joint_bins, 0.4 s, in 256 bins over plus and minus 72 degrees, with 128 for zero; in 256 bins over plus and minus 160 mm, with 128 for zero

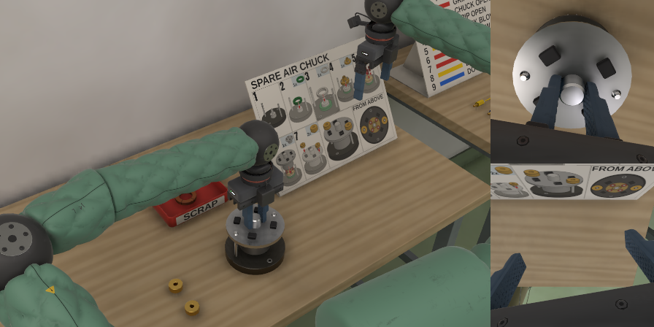R joints 18 110 1 103 113 -104 13, 532 -681 244, 0 0 -100, 0 -100 0, 110. L joints 118 5 -96 105 116 -80 83, 535 -252 103, 0 0 -100, -24 -97 0, 25. Torso joints 447. Camera -40 418 986, 52 -57 -64, -75 -67 -1

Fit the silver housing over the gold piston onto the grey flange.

128 128 128 128 128 128 128 255 127 128 127 128 127 129 128 34 128
